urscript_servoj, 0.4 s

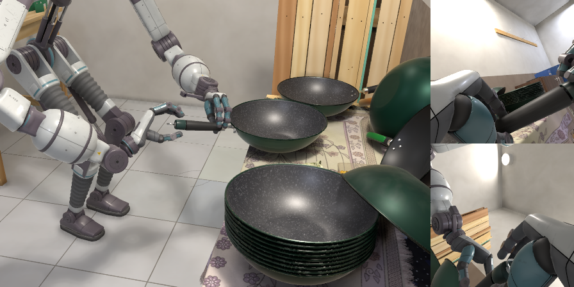R joints 49 58 -70 96 29 62 -16, 548 -155 676, 71 69 -17, -21 43 88, 45, tips 22 25 153, 30 91 155, 6 91 154. L joints 40 30 -43 100 -46 6 88, 656 -55 652, 42 -67 -61, -58 33 -75, 23, tips 22 -37 153, 29 -80 155, 6 -81 154. Torso joints 373. Base. Camera 1251 -1411 1347, -36 81 -46, 91 42 2
servoj([0.8580, 1.0073, -1.2226, 1.6684, 0.5089, 1.0780, -0.2783]) # right
rq_move(159) # right
set_thumb([0.022, 0.025, 0.153]) # right
set_index([0.030, 0.091, 0.155]) # right
set_middle([0.006, 0.091, 0.154]) # right
servoj([0.7033, 0.5151, -0.7428, 1.7463, -0.8044, 0.0978, 1.5353]) # left
rq_move(206) # left
set_thumb([0.022, -0.037, 0.153]) # left
set_index([0.029, -0.080, 0.155]) # left
set_middle([0.006, -0.081, 0.154]) # left
set_torso([0.373])
set_base([0.000, 0.000, 0.0000])

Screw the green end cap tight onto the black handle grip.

servoj([1.0105, 1.1073, -1.2778, 1.7532, 0.0483, 0.8586, -0.5277]) # right
set_thumb([0.021, 0.026, 0.153]) # right
set_index([0.030, 0.091, 0.154]) # right
servoj([0.7002, 0.5126, -0.7404, 1.7447, -0.8044, 0.0975, 1.5345]) # left
rq_move(238) # left
set_thumb([0.027, -0.057, 0.148]) # left
set_index([0.029, -0.066, 0.151]) # left
set_middle([0.006, -0.074, 0.152]) # left
